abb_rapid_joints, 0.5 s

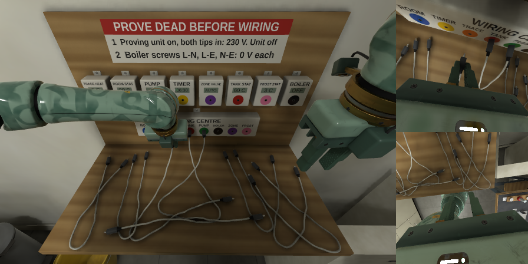R joints 135 55 -99 133 -101 109 -143, 343 -206 366, 14 2 -99, 8 -100 -1, 32. L joints 105 24 -105 99 96 -84 104, 554 83 214, 42 -1 -91, 1 -100 1, 12. Torso joints 344. Base. Head 0 39. Camera 149 -1 592, 78 0 -63, 0 -100 0
T_ROB_R: MoveAbsJ [135.0,55.4,-99.0,132.7,-101.3,108.8,-143.5], vmax, fine, tool0;
T_ROB_R: g_MoveTo 32.3;
T_ROB_L: MoveAbsJ [105.4,24.5,-105.0,98.6,96.2,-84.5,104.1], vmax, fine, tool0;
T_ROB_L: g_MoveTo 12.2;
Set_torso [344.0];
Set_base [0.0,0.0,0.0];
Set_head [-0.1,39.0];

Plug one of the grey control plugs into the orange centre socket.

T_ROB_R: MoveAbsJ [135.0,55.4,-99.1,132.6,-101.3,108.8,-143.5], vmax, fine, tool0;
T_ROB_L: MoveAbsJ [104.1,22.4,-103.6,91.7,97.1,-83.4,98.4], vmax, fine, tool0;
T_ROB_L: g_MoveTo 0.1;
Set_head [0.1,39.0];
